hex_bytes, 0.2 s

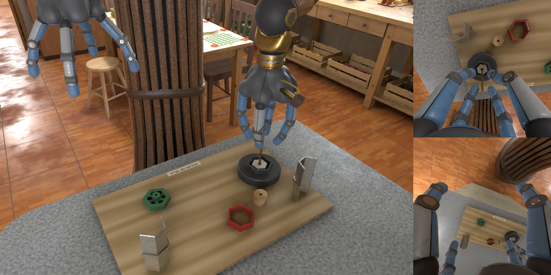R -277 282 674, 0 100 0, 99 0 11, 195, tips 0 -110 179, 109 0 179, 0 109 179, -109 0 179. L 139 441 642, 2 100 0, -40 1 -92, 36, tips 0 31 186, 35 -1 187, 0 -25 184, -33 0 187. Camera 1522, 0 58 82, 100 0 0

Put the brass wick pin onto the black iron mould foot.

8008008008008008000008008008008008008008008008008008008008017FB8018008008000A78009F97ACA8B8026FE8005E97A85718016F8
